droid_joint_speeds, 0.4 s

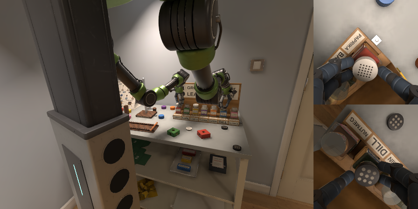R joints -9 44 59 -22 -69 -145, 769 -151 118, 0 0 -100, -91 41 0, 38, tips 0 -27 145, 12 28 147, -12 28 146. L joints -11 33 78 -36 -92 -121, 681 169 118, -1 0 -100, 56 83 0, 38, tips 0 27 145, 12 -27 147, -12 -27 147. Torso joints 629. Base. Camera -277 -403 478, 73 61 -31, 63 -78 -6

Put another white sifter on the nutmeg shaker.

[-0.02, -0.06, 0.35, 0.02, -0.28, -0.10, 0.61, 0.000, -0.013, 0.000, 0.000, 0.009, 0.000, 0.000, 0.009, 0.000, 0.09, 0.03, 0.21, 0.01, -0.17, -0.18, 0.61, 0.000, 0.013, 0.000, 0.000, -0.009, 0.000, 0.000, -0.009, 0.000, 0.000, 0.000, 0.000, 0.000]
